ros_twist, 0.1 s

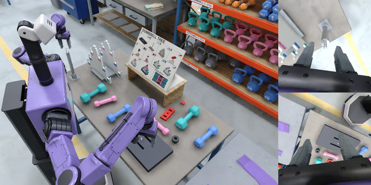R 410 -390 402, 0 0 -100, -84 54 0, 66. L 132 636 309, 0 0 -100, -93 36 0, 50. Base. Camera 243 -871 1181, 21 69 -70, 95 -30 -1

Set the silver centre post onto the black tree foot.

right_twist: {linear: {x: 0.001, y: -0.004, z: -0.003}, angular: {x: 0.00, y: 0.00, z: 0.00}}
right_gripper: {position: 0.066}
left_twist: {linear: {x: -0.002, y: 0.002, z: -0.101}, angular: {x: 0.00, y: 0.00, z: 0.00}}
left_gripper: {position: 0.050}
cmd_vel: {linear: {x: 0.000, y: 0.000}, angular: {z: 0.00}}
